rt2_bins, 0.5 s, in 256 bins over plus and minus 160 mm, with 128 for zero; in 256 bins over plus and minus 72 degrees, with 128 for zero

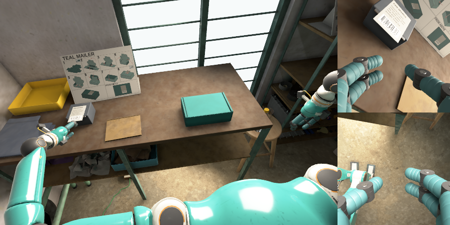R 347 -351 961, 7 1 -100, 16 -99 0, 30, tips 0 -24 145, 12 23 147, -12 23 147. L 568 616 946, 81 -10 -58, 32 -76 57, 29, tips 0 24 146, 12 -23 147, -12 -22 146. Base. Camera -22 212 1562, 69 -7 -72, -17 -98 -7

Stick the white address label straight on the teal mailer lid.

0 128 128 128 128 128 128 195 128 128 128 128 128 128 128 128 128 147 151 127 122 120 137 195 128 128 128 128 128 128 128 128 128 128 128 128
